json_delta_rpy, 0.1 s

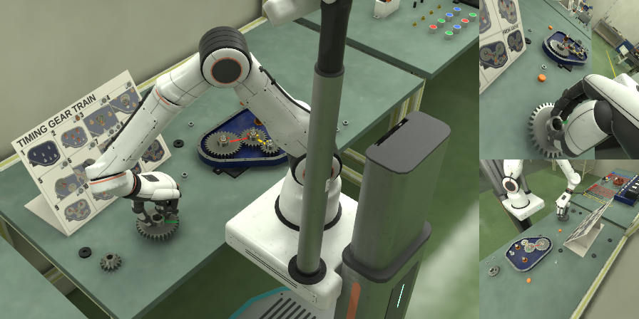R 396 232 56, 0 0 -100, -4 -100 0, 29, tips 20 41 176, 34 90 178, 9 93 178, -14 58 83, -30 58 76. Base. Camera -569 937 1322, 51 -54 -67, -73 -68 0

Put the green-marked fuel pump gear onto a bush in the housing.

{"arm": {"position": {"x": 2.3, "y": -13.1, "z": 10.3}, "rotation": {"roll": 0.0, "pitch": 0.0, "yaw": -2.9}, "grip": 0.11, "little": {"little_x": -0.3, "little_y": 0.6, "little_z": -1.7}}}
